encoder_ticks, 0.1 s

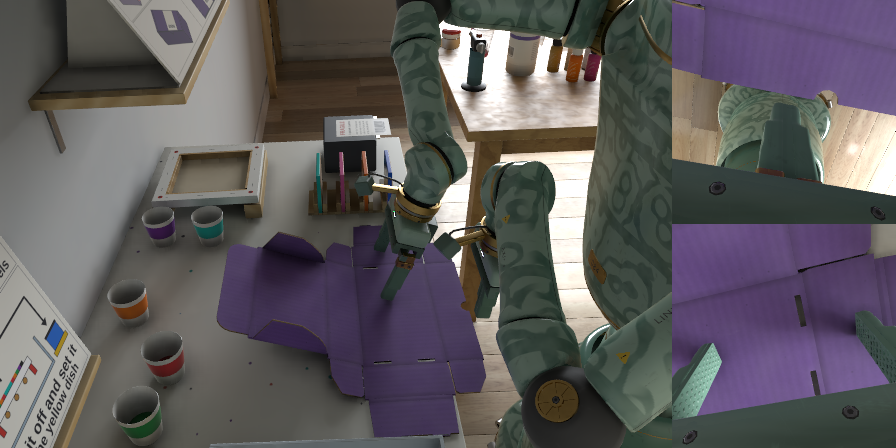R joints 109 17 -127 113 79 -69 126, 467 -74 817, 34 1 -94, 2 -100 0, 110. L joints 63 21 -80 127 104 -137 148, 331 43 831, 10 0 -100, 0 -100 0, 0. Torso joints 272. Base. Camera 537 652 1456, 1 -80 -60, -100 2 -4
3286,2243,604,3334,2951,1260,3483,110,2760,2284,1142,3489,3234,494,3729,0,272,0,0,2048

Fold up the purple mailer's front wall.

3274,2245,602,3325,2942,1269,3484,110,2741,2275,1123,3487,3190,493,3734,0,272,0,0,2048
